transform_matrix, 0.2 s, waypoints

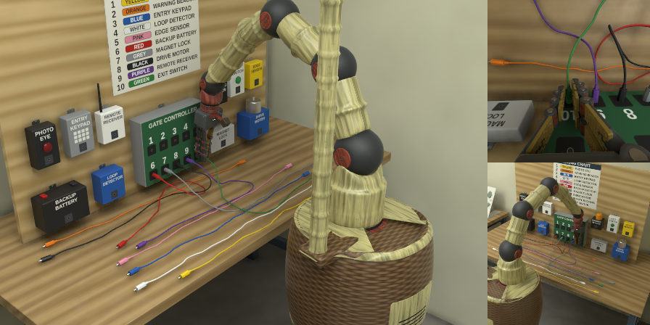R 717 23 848, 18 4 -98, -21 98 0, 12. Base. Camera -887 1088 1733, 71 -55 -43, -61 -79 0
matrix: -0.960 -0.215 0.181 0.717 -0.211 0.977 0.040 0.023 -0.185 0.001 -0.983 0.848; gripper: 0.012
base: 0.000 0.000 0.000

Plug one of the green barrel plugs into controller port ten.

matrix: -0.960 -0.215 0.180 0.715 -0.211 0.977 0.041 0.023 -0.185 0.001 -0.983 0.848; gripper: 0.023
